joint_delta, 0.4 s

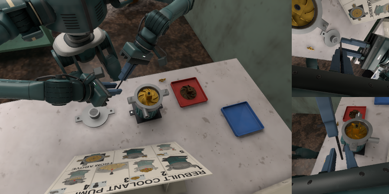R joints 100 51 -98 104 -46 51 -54, 458 -73 201, 0 77 -64, 100 2 2, 22. L joints 95 30 -81 98 -70 64 -112, 451 -34 237, 1 -64 -77, 2 -77 64, 5. Torso joints 384. Base. Camera 756 -215 705, -35 36 -86, 62 78 7

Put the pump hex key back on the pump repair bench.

R499500500498500501499478 L500500500500500500500496 B500500500
